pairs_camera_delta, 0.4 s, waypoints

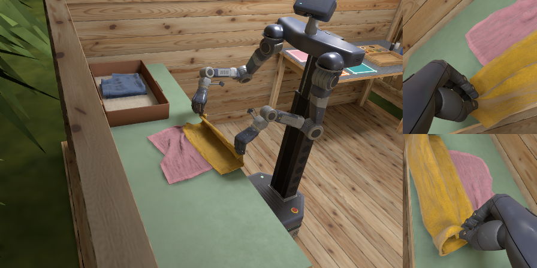R -3 -123 2019, -10 86 51, -25 47 -85, 0, tips 21 43 124, 22 55 127, 5 40 122, -13 47 122, -27 49 109. L 191 82 1757, -16 83 53, 85 -15 50, 0, tips 13 -38 124, 21 -52 126, 3 -52 127, -12 -47 122, -28 -49 109. Base. Camera 1165, 9 -81 -58

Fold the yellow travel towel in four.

R: position x=-21 y=+19 z=-7 rotation rx=+1.4 ry=-4.1 rz=-3.1 thumb thumb_x=+2 thumb_y=+44 thumb_z=-29 index index_x=-5 index_y=-33 index_z=-17 middle middle_x=+1 middle_y=-6 middle_z=-4 ring ring_x=+0 ring_y=+1 ring_z=+0 little little_x=+0 little_y=+1 little_z=+0 | L: position x=-19 y=+18 z=-5 rotation rx=-0.5 ry=-0.2 rz=+0.3 thumb thumb_x=+9 thumb_y=-44 thumb_z=-27 index index_x=-2 index_y=+24 index_z=-13 middle middle_x=+2 middle_y=+17 middle_z=-9 ring ring_x=+0 ring_y=+1 ring_z=+0 little little_x=+0 little_y=-1 little_z=+0 | base forward=+0 left=+0 turn_left=+0.0
